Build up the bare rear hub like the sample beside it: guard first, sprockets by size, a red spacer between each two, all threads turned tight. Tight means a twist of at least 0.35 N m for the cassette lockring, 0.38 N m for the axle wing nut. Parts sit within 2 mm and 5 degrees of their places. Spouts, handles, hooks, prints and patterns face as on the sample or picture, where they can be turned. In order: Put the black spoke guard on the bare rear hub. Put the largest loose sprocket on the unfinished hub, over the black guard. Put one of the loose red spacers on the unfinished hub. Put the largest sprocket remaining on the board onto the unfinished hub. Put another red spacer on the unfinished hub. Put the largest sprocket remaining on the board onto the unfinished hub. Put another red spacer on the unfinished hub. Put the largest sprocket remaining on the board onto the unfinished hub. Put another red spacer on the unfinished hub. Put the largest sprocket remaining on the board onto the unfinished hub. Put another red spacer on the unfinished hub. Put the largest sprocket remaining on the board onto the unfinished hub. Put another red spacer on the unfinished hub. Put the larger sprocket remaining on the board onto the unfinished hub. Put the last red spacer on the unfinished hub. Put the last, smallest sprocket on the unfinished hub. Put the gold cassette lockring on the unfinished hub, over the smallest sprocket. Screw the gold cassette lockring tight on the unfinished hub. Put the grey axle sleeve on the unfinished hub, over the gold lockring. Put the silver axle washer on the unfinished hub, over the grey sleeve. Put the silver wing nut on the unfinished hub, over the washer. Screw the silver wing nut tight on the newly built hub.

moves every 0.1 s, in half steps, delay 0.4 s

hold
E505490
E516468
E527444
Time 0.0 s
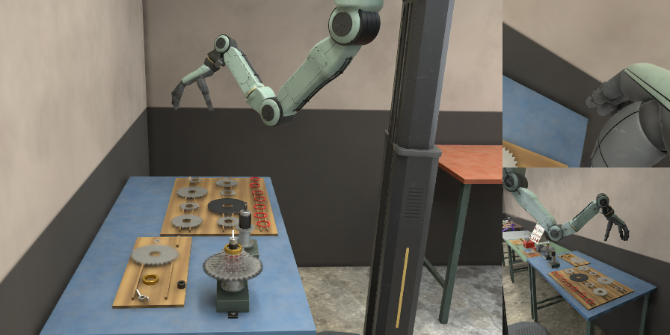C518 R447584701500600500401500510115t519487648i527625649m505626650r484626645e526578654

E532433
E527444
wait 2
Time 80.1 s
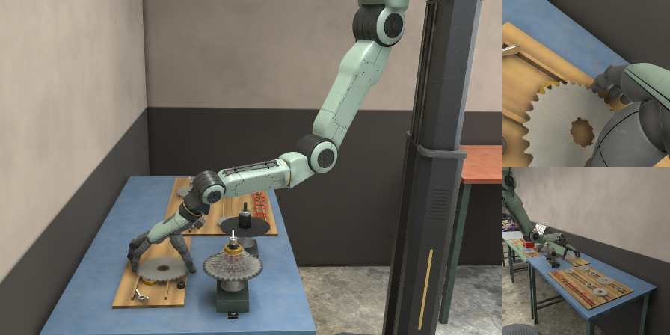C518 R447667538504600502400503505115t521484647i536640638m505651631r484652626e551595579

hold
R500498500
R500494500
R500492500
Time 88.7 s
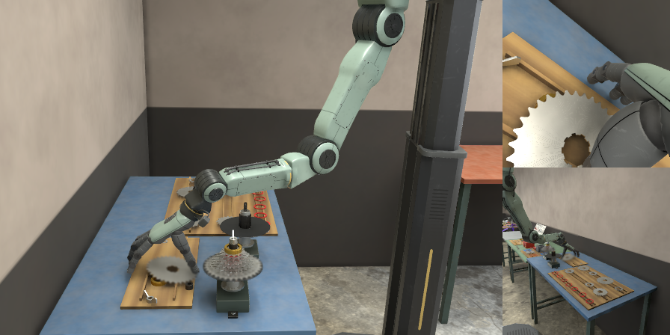C518 R449665535503600502400503498115t528481646i546651633m499657636r483652626e552595580

Ri488497504m504496505
Ri488496504m504495506
R500498500t498500500i491494505m503493506r500498502
R508500499500496498500t491495496i492485507m502483504r500484514
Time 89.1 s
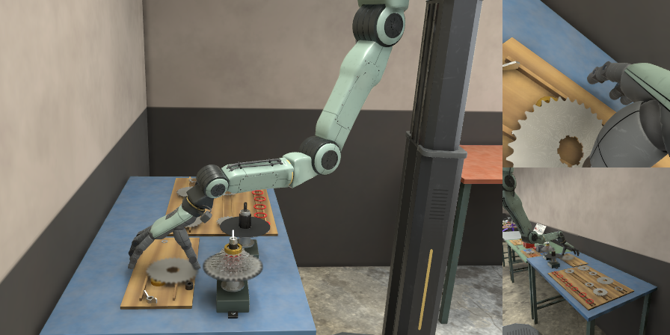C518 R449662535502600502400502498115t528482646i546651633m499657636r483652626e553596580

R522504496500492496500t492492494i494490504m501490500r500488511
R527508493499488494500t494490493i497498499m501496496r500494504
R523514492501486494500t498489493i499508494m501505493r500505495
R516518494501490494500t499488492i500510492m500507491r500508493
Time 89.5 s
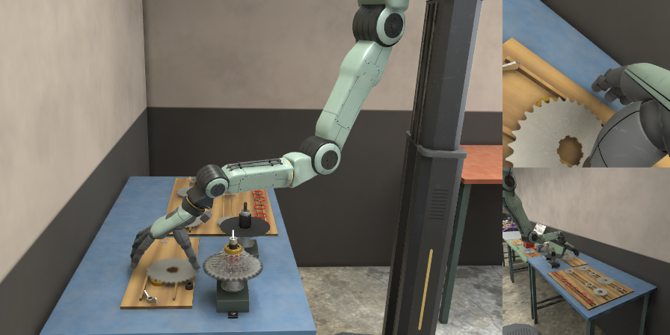C518 R449662535503600502400503498115t527482646i532647638m504651643r484650628e553596580

R510520499t500490491i500510491m500508491r500509492
R506516501i500507492r500507494
R506510501t500498496i500504496
Ri500501499
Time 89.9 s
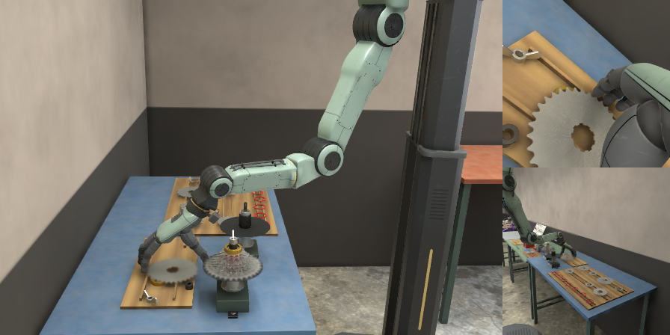C518 R455664534507600503401507489115t520469638i527643638m505644639r484643634e556597581

hold
Ri500499501
hold
Rt501500501
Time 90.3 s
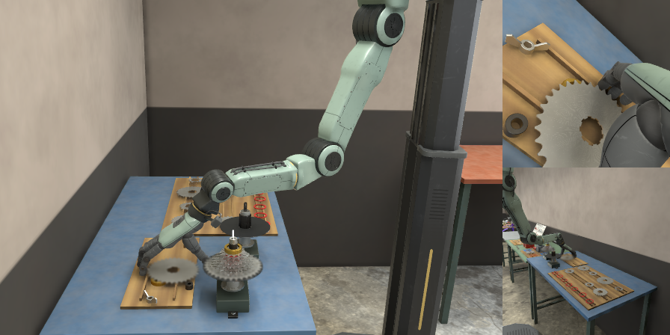C518 R456667534508600503401508488115t520461629i527652629m505651631r484652627e556598582

Rt506505508
Rt507516514
Rt506524515
Rt497522511
Rt493516506
Rt494508503
hold
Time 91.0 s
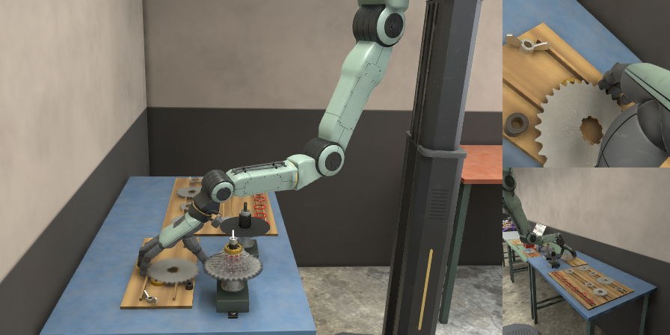C518 R456667534507600503401508488115t524467637i527651630m505651631r484652627e556598582

hold
hold
Rt500506500
Rt498509500
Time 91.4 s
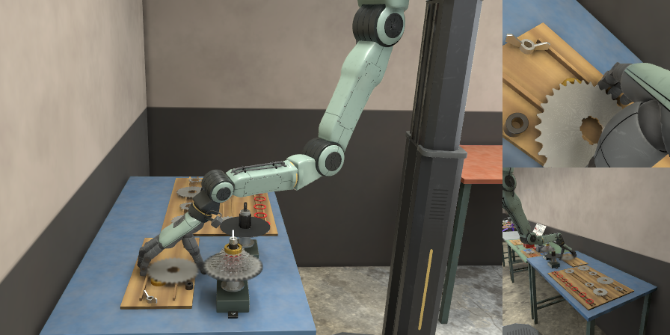C518 R456667534507600503401508488115t520490648i527651630m505651631r484652627e556598582

Rt498509500
Rt502499498
Rt501496498
Rt499497499
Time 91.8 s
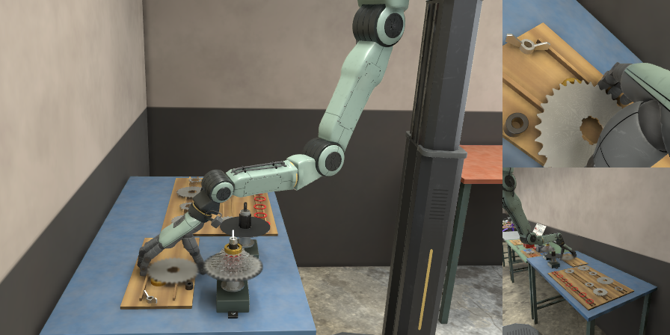C518 R456667534507600503401508488115t519494649i527651630m505651631r484652627e556598582

hold
hold
hold
hold
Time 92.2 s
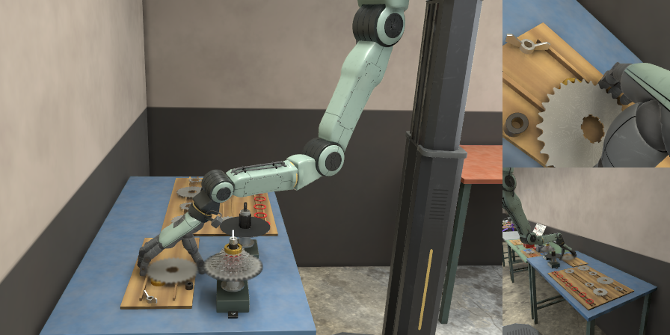C518 R456667534507600503401508488115t519494647i527651630m505651631r484652627e556598582

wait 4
Rt502485497
Rt503493500
Rt504496501
Rt500503501
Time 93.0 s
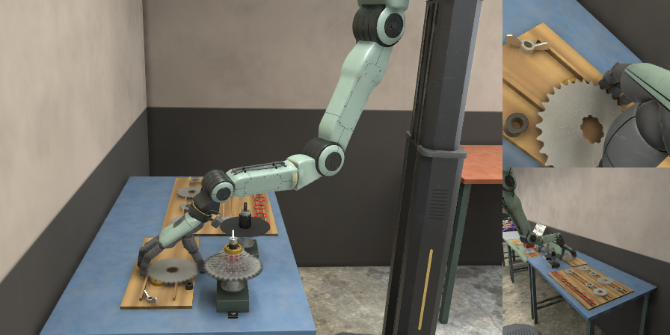C518 R456667534508600503401508488115t517493647i527651630m505651631r484652627e556598582

Rt499502501
hold
hold
hold
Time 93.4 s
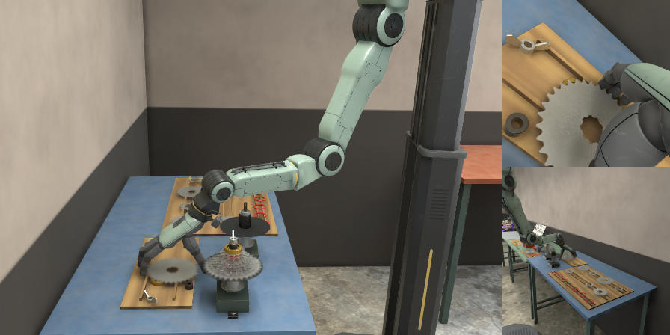C518 R456667534507600503401508488115t521486647i527651630m505651631r484652627e556598582

hold
R502502500498500502500
R502504500498500504500
hold
hold
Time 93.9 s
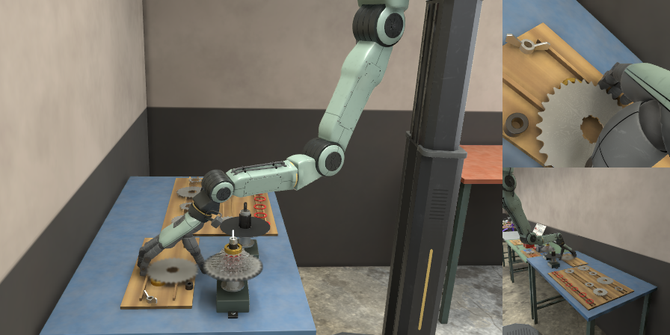C518 R456667534507600503401508488115t519487648i527651630m505651631r484652627e556598582

hold
Rt497502500
Rt496514503
Rt494521504
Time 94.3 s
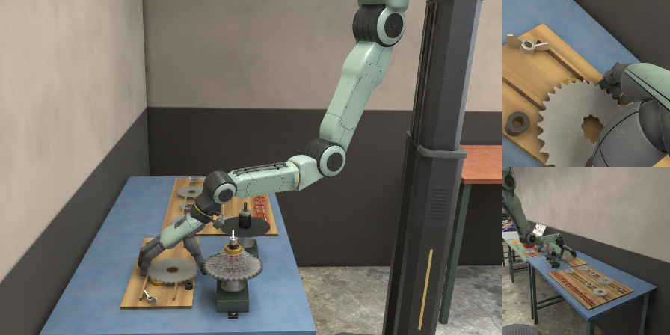C518 R456668534506600502401506488115t519487647i527651630m505651631r484652627e557598582

Rt497523503
Rt500523503
Rt505522503m500499501
Rt503520502i499495503
Rt504517502i499493505m500496502
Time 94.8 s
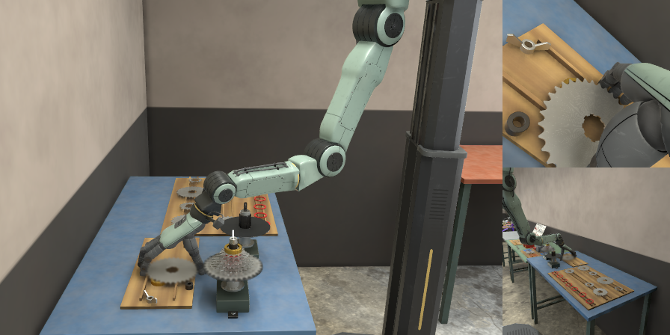C518 R457668534506600502401506488115t514498650i528652629m505652631r484652627e557598582

Rm500495502
Rt500516502
hold
hold
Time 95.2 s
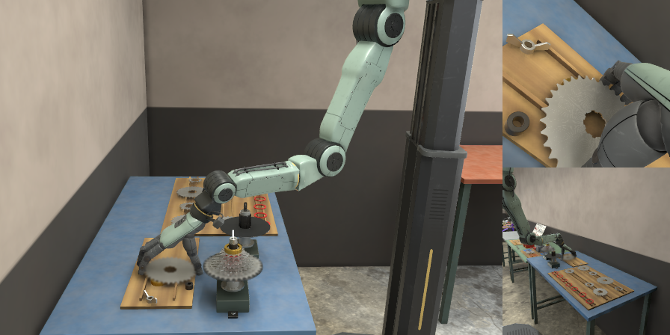C518 R457667534506600502401506488115t515504650i528656627m505655630r484652627e557598582

R500500500
R502498502
R502498502
R500496500
R500492500
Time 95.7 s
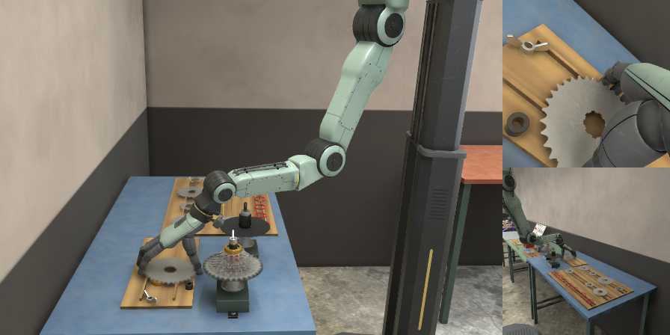C518 R456667534506600502401506488115t514504651i528656627m505655630r484652627e557598582

R500490500
R500494500
Rt510512502
Rt508510501
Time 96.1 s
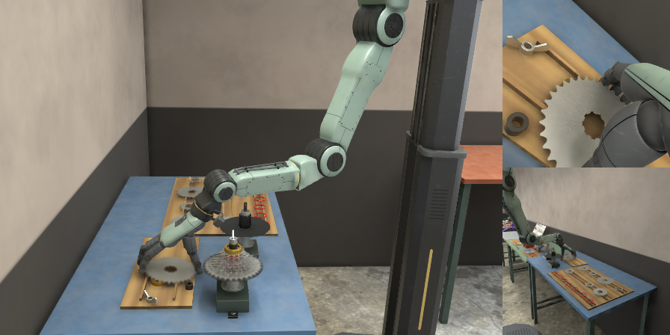C518 R457666534506600502401506488115t514505651i528656628m505654630r484652627e558598582

Rt508509501
Rt502487499
Rt500490499
Rt502492499
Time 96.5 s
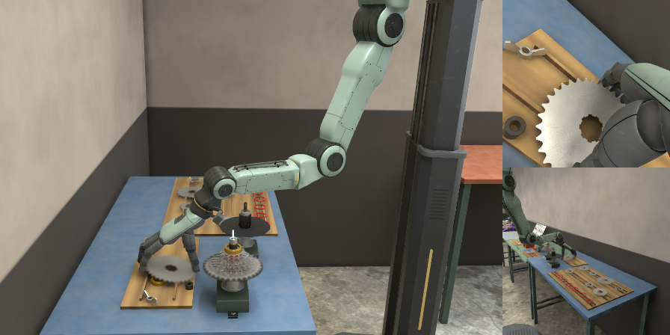C518 R456664534506600502401506488115t517513652i528653629m505651631r484652627e557598582

Rt506497500
Rt504499500
Rt504499500
Rt506499500
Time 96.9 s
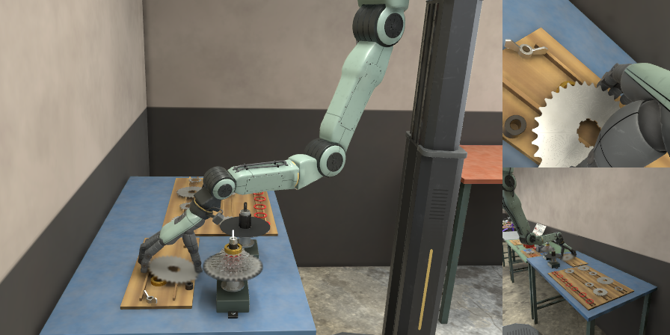C518 R457665534506600503401507488115t519505652i527649632m505650632r484652627e557598582

Rt504498500
Rt504497499
Rt499496499
Rt498497499
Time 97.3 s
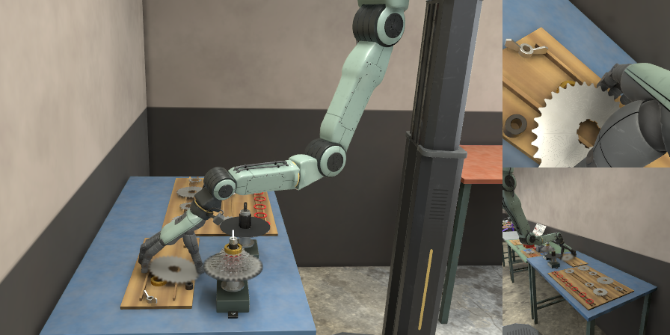C518 R457665534506600502401506488115t524503651i527649632m505650632r484652627e558598582

Rt497498500
Rt497497499
Rt497496499
hold
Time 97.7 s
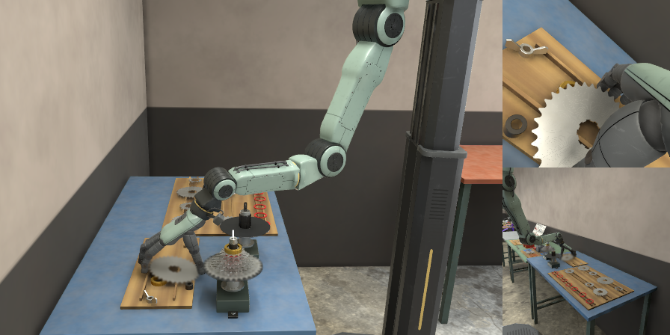C518 R457665534506600502401506488115t527499651i527649632m505650632r484652627e558598582

hold
Rt498498499
hold
Rt498498500
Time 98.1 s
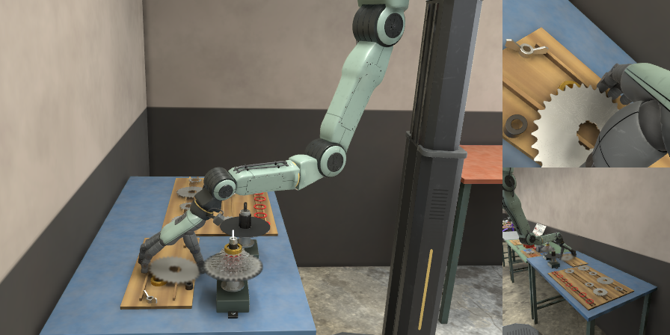C518 R457665534506600502401506488115t523495650i527649632m505650632r484652627e558598582

Rt498497499
Rt499497499
R502502500
R504502500
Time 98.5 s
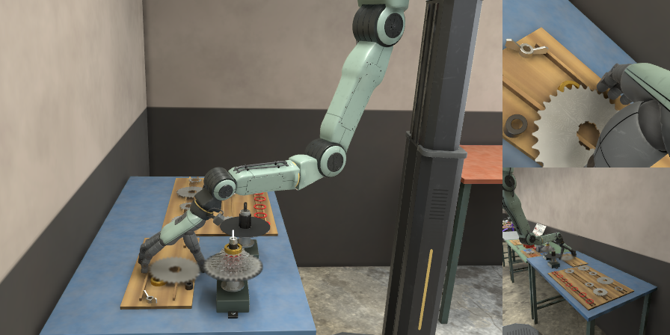C518 R457665534506600502401506488115t521492649i527649632m505650632r484652627e558598582

R504506500
R500508500
R496508500
R492508501
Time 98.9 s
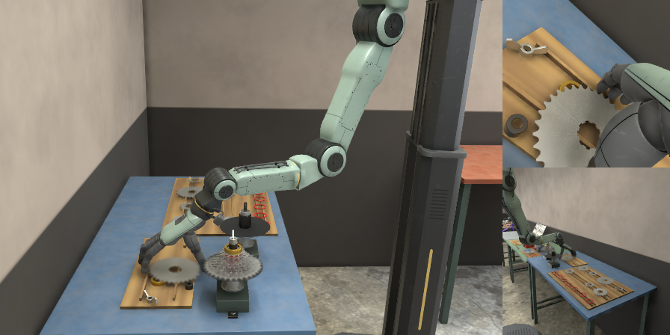C518 R457665534506600502401506488115t520489648i527649632m505650632r484652627e558598582

R492506501
R496504500t500499500
R498502500t500497499
Rt500496499
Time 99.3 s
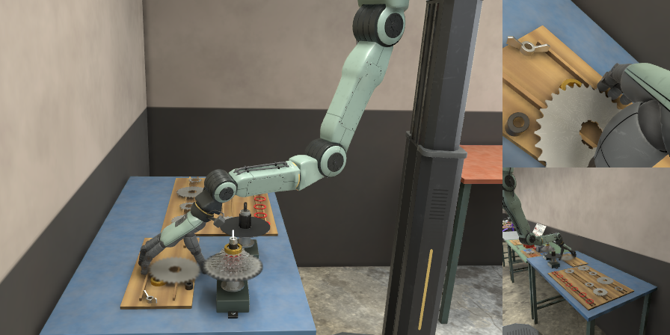C518 R457667534505600502401506488115t520489648i527650631m505650632r484652627e558598582

Rt500496499
hold
hold
hold
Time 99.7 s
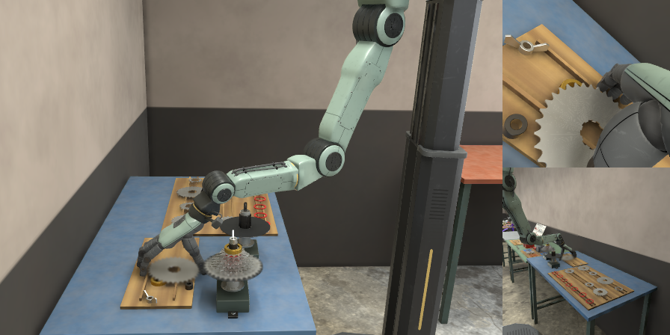C518 R456668534506600502401506488115t520486647i527649632m505650632r484652627e557598582

Rt499499500
Rt496506501
Rt496513503
Rt493513503
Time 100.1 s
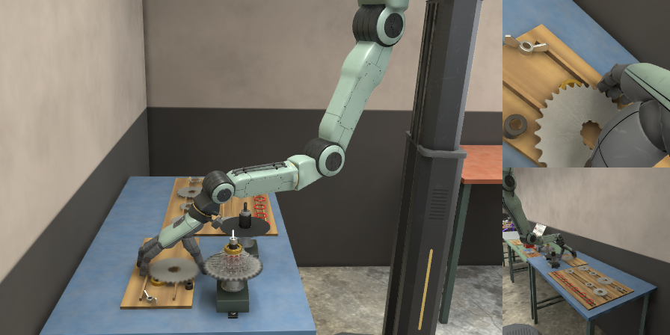C518 R456668534506600502401506488115t520484646i527649632m505650632r484652627e557598582

Rt499512503
Rt503512503
Rt503512503
Rt503512502
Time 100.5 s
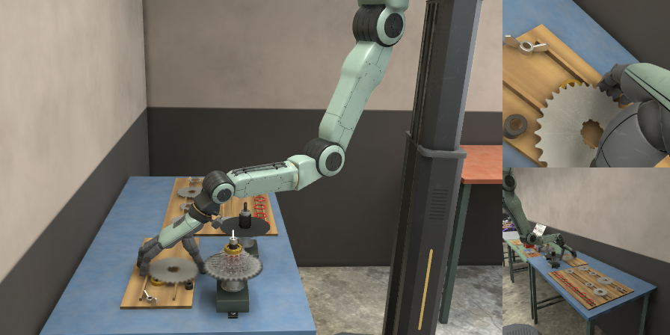C518 R456668534506600502401506488115t516491648i527649632m505650632r484652627e557598582

Rt501512502
Rt499512502
Rt498511502i500496503
Rt500510502
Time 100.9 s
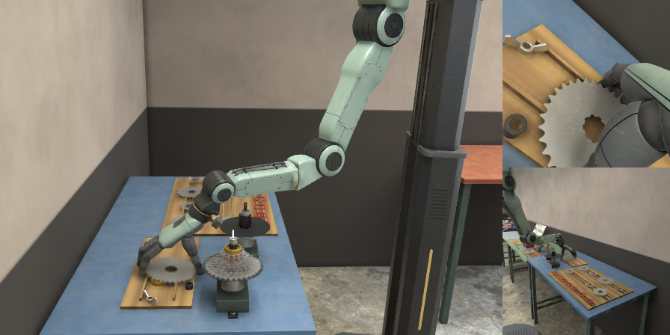C518 R456667534506600502401506488115t516498650i527652630m505650632r484652627e557598582

R498502500t499508501i500497502
R490496501t500502500i500498501
R482490502500502502500t500499500i500500499m500500499
R484482500501510506500i500501499m500501499r500501499
